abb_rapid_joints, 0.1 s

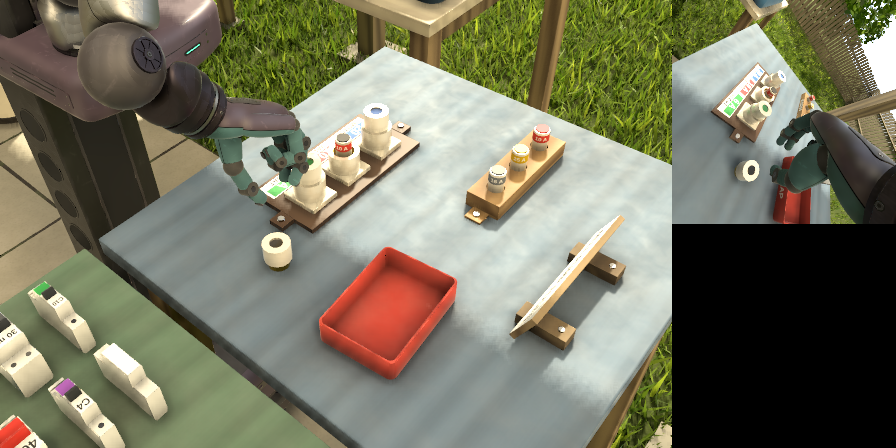R joints 2 32 -35 103 -118 -75 26, 485 -92 117, 25 0 -97, 11 99 3, 30, tips 15 25 124, 24 70 125, 6 70 125, -10 40 65, -21 39 59. Torso joints 683. Camera 937 -513 659, -46 54 -71, 79 62 -5
MoveAbsJ [1.8,32.2,-35.2,103.2,-118.2,-74.9,26.2], vmax, fine, tool0;
g_MoveTo 30.0;
Set_thumb [15.3,25.0,123.9];
Set_index [23.5,69.7,125.3];
Set_middle [6.5,70.2,124.8];
Set_ring [-9.7,40.1,65.3];
Set_little [-21.1,38.9,58.8];
Set_torso [682.5];

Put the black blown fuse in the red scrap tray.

MoveAbsJ [0.7,28.5,-35.4,110.5,-110.8,-69.0,28.7], vmax, fine, tool0;
g_MoveTo 27.6;
Set_thumb [15.3,22.9,123.9];
Set_index [23.5,70.7,125.3];
Set_middle [6.5,71.2,124.8];
Set_ring [-9.7,40.1,66.3];
Set_little [-21.1,38.9,59.8];
